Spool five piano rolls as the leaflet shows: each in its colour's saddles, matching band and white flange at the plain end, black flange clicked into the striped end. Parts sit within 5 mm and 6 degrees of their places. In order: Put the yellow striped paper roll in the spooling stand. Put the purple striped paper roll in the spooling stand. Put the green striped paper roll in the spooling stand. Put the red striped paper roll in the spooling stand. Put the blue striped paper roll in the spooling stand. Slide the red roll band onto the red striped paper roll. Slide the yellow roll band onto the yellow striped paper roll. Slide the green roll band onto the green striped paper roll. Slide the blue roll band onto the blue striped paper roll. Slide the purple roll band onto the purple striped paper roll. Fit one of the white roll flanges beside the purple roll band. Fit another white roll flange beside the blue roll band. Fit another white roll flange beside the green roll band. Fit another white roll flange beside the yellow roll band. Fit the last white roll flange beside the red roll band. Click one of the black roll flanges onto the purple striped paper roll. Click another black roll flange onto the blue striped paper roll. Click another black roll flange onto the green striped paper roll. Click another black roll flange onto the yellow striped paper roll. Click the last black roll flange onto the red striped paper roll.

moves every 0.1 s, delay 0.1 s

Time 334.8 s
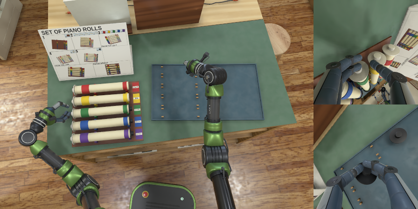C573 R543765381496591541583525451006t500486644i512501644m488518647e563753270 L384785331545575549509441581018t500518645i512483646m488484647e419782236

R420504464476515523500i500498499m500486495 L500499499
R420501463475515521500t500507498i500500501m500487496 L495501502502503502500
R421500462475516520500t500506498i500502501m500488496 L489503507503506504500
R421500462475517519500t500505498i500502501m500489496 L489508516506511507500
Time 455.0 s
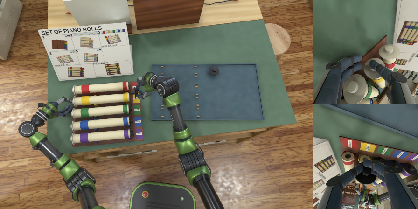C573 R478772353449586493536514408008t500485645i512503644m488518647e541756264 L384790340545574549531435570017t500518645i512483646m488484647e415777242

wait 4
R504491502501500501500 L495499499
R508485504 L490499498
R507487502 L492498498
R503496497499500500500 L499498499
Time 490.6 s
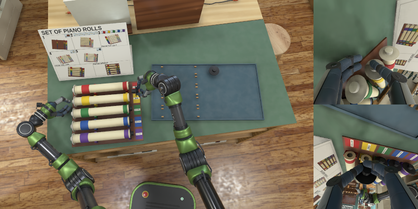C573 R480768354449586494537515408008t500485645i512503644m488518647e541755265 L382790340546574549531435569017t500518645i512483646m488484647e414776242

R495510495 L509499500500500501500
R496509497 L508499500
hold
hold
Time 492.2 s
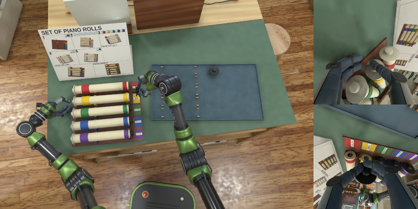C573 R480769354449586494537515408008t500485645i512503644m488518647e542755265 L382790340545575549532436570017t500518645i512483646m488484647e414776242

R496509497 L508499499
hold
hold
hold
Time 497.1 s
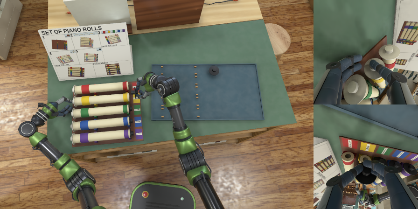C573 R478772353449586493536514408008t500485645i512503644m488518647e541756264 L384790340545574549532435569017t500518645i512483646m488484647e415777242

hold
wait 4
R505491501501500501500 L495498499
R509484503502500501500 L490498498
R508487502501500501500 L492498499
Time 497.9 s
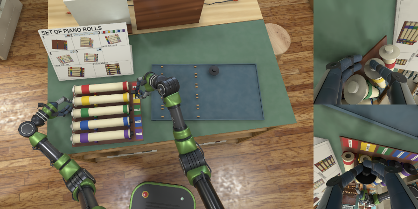C573 R479771353449586493536514408008t500485645i512503644m488518647e541756264 L384790340545574549532435569017t500518645i512483646m488484647e415777242

R503496497500500500500 L499499499
R497506495499500499500 L506499500
R494510495 L509499500
R495509497 L508499499
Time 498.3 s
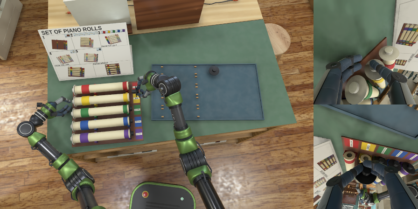C573 R479770353449586493536514408008t500485645i512503644m488518647e541756264 L383790340545574549532435569017t500518645i512483646m488484647e415777242

hold
hold
hold
hold
hold
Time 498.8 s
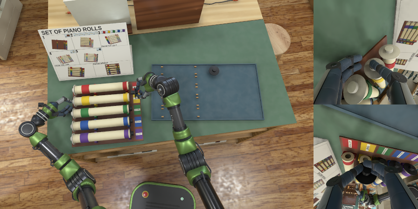C573 R478772353449586493536514408008t500485645i512503644m488518647e541756264 L384790340545574549532435569017t500518645i512483646m488484647e415777242

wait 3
R505490502501500501500 L495498499
R509484504 L490498498
R508487501 L492498498
R503496497499500500500 L499499499
R497506494 L506499499
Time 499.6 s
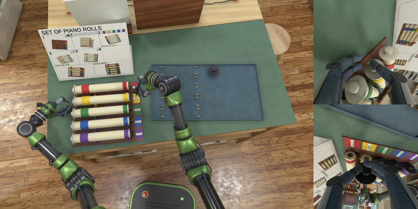C573 R480768354449586494536515408008t500485645i512503644m488518647e541755265 L382790340545574549532435569017t500518645i512483646m488484647e414776242

R494510495 L509499500
R495509497 L508499499
R498505498
hold
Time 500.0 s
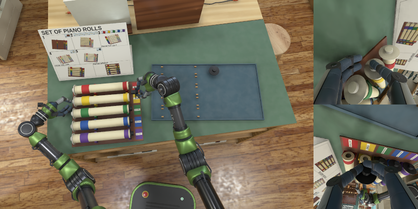C573 R478771353449586493536514408008t500485645i512503644m488518647e541756264 L384790340545574549532435569017t500518645i512483646m488484647e415777242

hold
hold
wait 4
R505491502501500500500 L495498499
R508485504502500501500 L490499498
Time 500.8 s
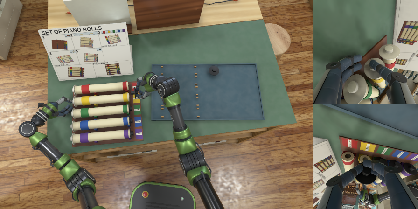C573 R478771353449586493536514408008t500485645i512503644m488518647e541756264 L384790340545574549532435569017t500518645i512483646m488484647e415777242

R507487502501500501500 L492499498499500499500
R503496497500500500500 L499499499
R498505495499500499500 L506499500
R495510495 L509498500
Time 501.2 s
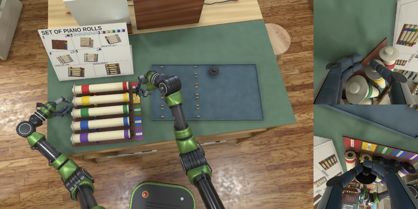C573 R480768354448585494536515408008t500485645i512503644m488518647e541755265 L382790340546574549531435570017t500518645i512483646m488484647e414776242

R495509496 L508498499
hold
L503499499
hold
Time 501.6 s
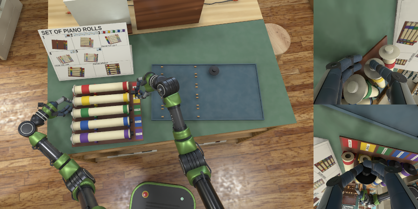C573 R478771353449586493536514408008t500485645i512503644m488518647e541756264 L384790340546574548531435570017t500518645i512483646m488484647e415777242

hold
R501499499
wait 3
R500509500497500496500
R499519500493500492500
R498529500490500487500
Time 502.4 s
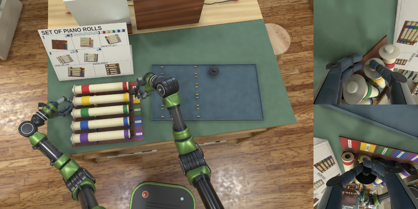C573 R478772353450586493536513408008t500485645i512503644m488518647e540756264 L384790340546574548531435570017t500518645i512483646m488484647e415777242

R498533500489500485500
R497530500491499487500
R497523499493500490500t500505498i500499500m500489496
R496515499496500494500t500507498i500498500
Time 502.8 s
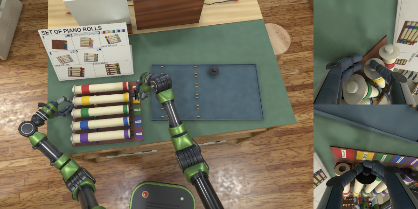C573 R477782353463591482537497407008t500485645i512503644m488518647e536748268 L384790340546574548531435570017t500518645i512483646m488484647e415777242

R495508498t500505498i500499500m500490496
R495504498t500504499i500501500m500492497
R497501498500500499500
hold
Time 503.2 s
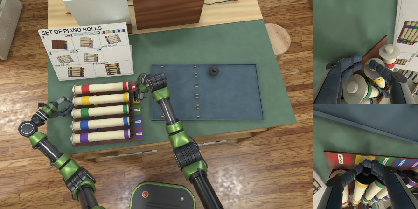C573 R476786353467592479537492408007t500485645i512502644m488517647e534744269 L384790340546574548531435570017t500518645i512483646m488484647e415777242

hold
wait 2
R500499498
R499499498
R497499498
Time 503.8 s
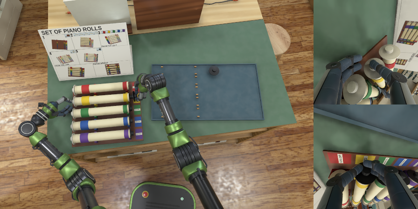C573 R475787353468592479537492408008t500485645i512503644m488517647e534743269 L384790340546574548531435570017t500518645i512483646m488484647e415777242

R496499498
R496499498500500501500
R497499498
R498499498500500502500
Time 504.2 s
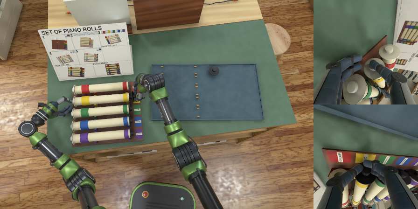C573 R474787353468592479537492408008t500485645i512503644m488517647e533743269 L384790340546574548531435570017t500518645i512483646m488484647e415777242

R498500498500500503500
R499500498500500504500
R500500499500500504500
R500500499500500504500
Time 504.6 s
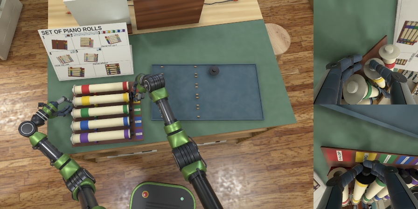C573 R473787353466591479537492408008t500485645i512503644m488517647e533743269 L384790340546574548531435570017t500518645i512483646m488484647e415777242

R500500499500500504500
R500500498500500504500
R500500498500500504500
R499500498499500504500
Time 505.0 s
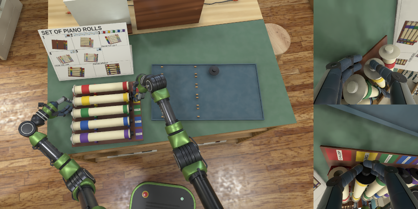C573 R473787353462590478538494408008t500485645i512503644m488517647e534744269 L384790340546574548531435570017t500518645i512483646m488484647e415777242

R498501498499500505500
R498501498500500505500
R498501498500500505500
R498500498500500504500
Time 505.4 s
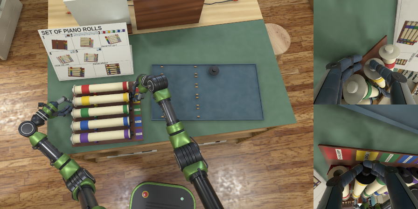C573 R472788353457588478538495408008t500485645i512503644m488517647e535745269 L384790340546574548531435570017t500518645i512483646m488484647e415777242

R497500498
R496500498500500502500
R495499498
R495499498500500501500
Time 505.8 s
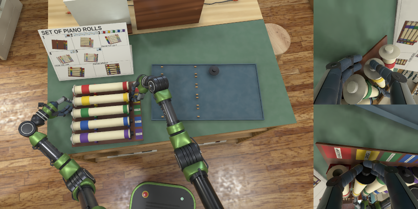C573 R470788353454586478538496408008t500485645i512503644m488517647e535746268 L384790340546574548531435570017t500518645i512483646m488484647e415777242

R495498498
R495499498
R495499497t500506498m500492498
R495499497t500506498i500499500
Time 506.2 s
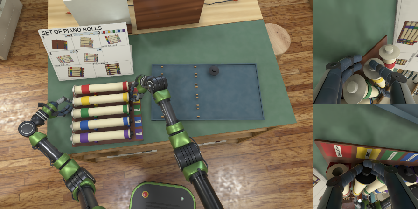C573 R469788353454586478538496408008t500485645i512503644m488518647e534745269 L384790340546574549531435570016t500517645i512483646m488484647e415777242

Rt500507497i500498499m500489497
Rt500508497i500497499m500488496 Lt500502501
Rt500509496i500496498m500487495
Rt500510496i500496499 Lt500503502
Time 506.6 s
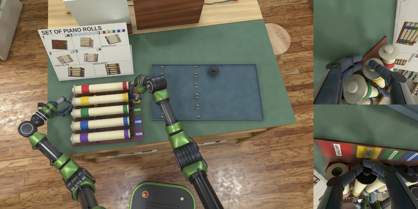C573 R468788353454586477538496408007t500486645i512502644m488518647e534744269 L384790340546574549531435570015t500516645i512483646m488484647e415777242

Lt500504502
R498498498m500486496
R499498498
R500498498 L502500499t500504501
R501498498t500504499m500492498 L501500499t500505501
Rt500499500i500501500m500499500
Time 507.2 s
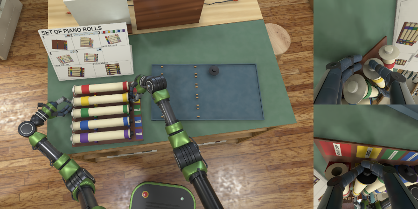C573 R468788353454586477538496408004t500488644i512498643m488519647e534744269 L384790340546574549531435570016t500516645i512483646m488484647e415777242

Rt500498500i500502500m500502500
Rt500497500i500503500m500503500
Rt500496500i500504500m500504499 Lt500503501
Rt500491501i500514502m500507500
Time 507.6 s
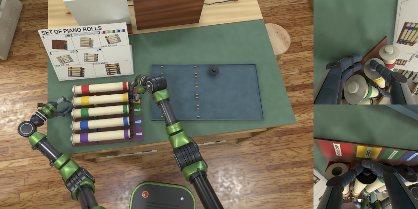C573 R468788353454586477538496408007t500486644i512500643m488521647e534745269 L383790340546574549531435570018t500518646i512483646m488484647e415777242

Rt500489501i500518503m500505500
Rt500488501i500517503m500501500
Rt500489502i500511502m500496500
Rt500490502i500506501 Lt500502501
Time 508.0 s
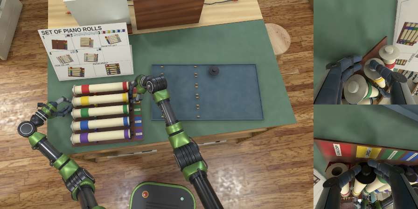C573 R469788352454586478538496408024t500480644i512515646m488526647e534745269 L383790340546574549531435570018t500518646i512483646m488484647e415777242

R503495499t500491502
R510488499i500502500
R517473501501499500500t500493501
R523455504504497498500t500500501
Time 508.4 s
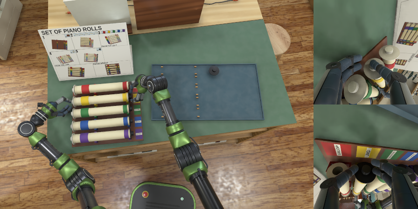C573 R469787353454586478538496408033t500472646i512521646m488522647e535745269 L383790340546574549531435570018t500518646i512483646m488484647e415777242

R534447512509493495500t500505500 L502498499t500501500
R550451522517486491500t500507499
R564461529524480487500 Lt500500499
R573470534529476483500
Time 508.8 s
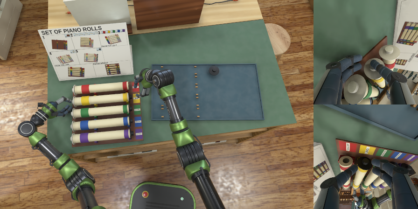C573 R479773356459590482544502410031t500474646i512522646m488522647e538744271 L384790340546574548531435570019t500519646i512483646m488484647e415777242

R577476535531474481500 Lt500499500
R579482535532472478500
R579487534533470476500
R579493533533469474500 Lt500499500
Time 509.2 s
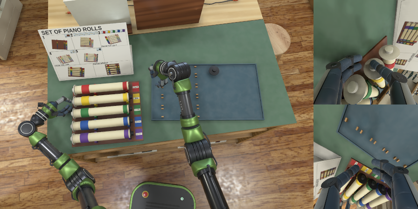C573 R503765368480598505568518429029t500476645i512522646m488522647e546743273 L384790340546574548531435570018t500519646i512483646m488484647e415777242

R579496532533469473500
R580499531532471471500
R582499529531473470500
R584498526530476470500
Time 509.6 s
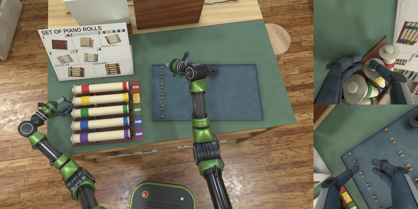C573 R532764381503591541594512467029t500477645i512522646m488522647e558749272 L384790340546574548531435570017t500518646i512483646m488484647e415777242

R586499523529478471500
R588503519528480472500
R584509513526481476500
R575516507522483480500
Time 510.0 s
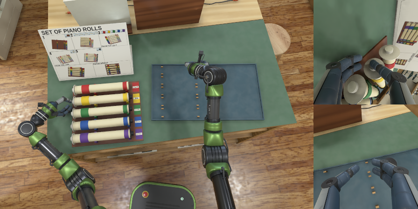C573 R555763389515574566599491488029t500477645i512522646m488522647e566754270 L384790340546574548531435570017t500518646i512483646m488484647e415777242

R560520502518486486500
R543519499513490491500
R527515498509494495500
R515508498
